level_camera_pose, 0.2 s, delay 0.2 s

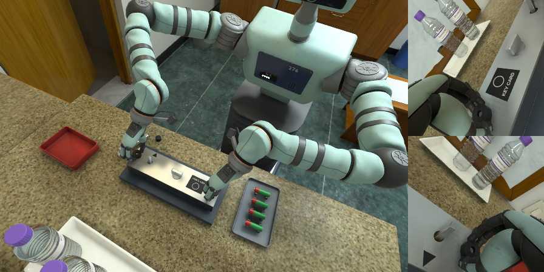R -161 568 364, 0 100 1, -63 1 -77, 21, tips 13 23 104, 20 57 105, 5 57 105. L 76 568 251, 0 100 0, 77 0 64, 21, tips 12 -23 104, 20 -57 105, 5 -56 105. Base. Camera 646, 6 79 61, 100 -8 0
R460642341500600501437501423021t500500500i500500500m500500500 L519642313500600500577500564021t500500500i500500500m500500500 B500500500

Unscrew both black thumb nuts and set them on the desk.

R459642341500600501517501401006t500509498i500495499m500494498 L519642313499600500502500600006t502490498i499505499m500506499
